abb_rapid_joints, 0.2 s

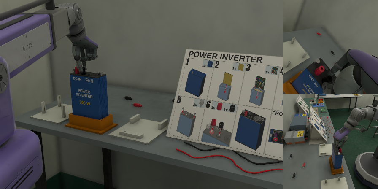R joints 0 95 112 -4 -58 7, 753 5 219, 0 0 -100, 100 -10 0, 2, tips 16 33 122, 16 66 123, 7 34 81, -8 30 74, -18 32 64. Torso joints 628. Base. Camera -546 -453 535, 94 18 -29, 18 -98 -2
MoveAbsJ [0.0,94.9,111.9,-3.9,-58.0,6.6], vmax, fine, tool0;
g_MoveTo 1.9;
Set_thumb [15.8,33.1,121.9];
Set_index [15.6,65.7,122.7];
Set_middle [6.5,34.3,81.2];
Set_ring [-7.8,30.4,73.7];
Set_little [-17.6,31.9,64.2];
Set_torso [628.0];
Set_base [0.0,0.0,0.0];

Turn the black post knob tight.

MoveAbsJ [0.0,94.9,111.9,-3.9,-58.0,6.7], vmax, fine, tool0;
g_MoveTo 1.3;
Set_thumb [5.8,34.1,121.9];
Set_index [24.6,64.6,121.7];
Set_middle [6.5,34.2,81.2];
Set_ring [-7.8,30.5,73.7];
Set_little [-17.5,32.0,63.6];
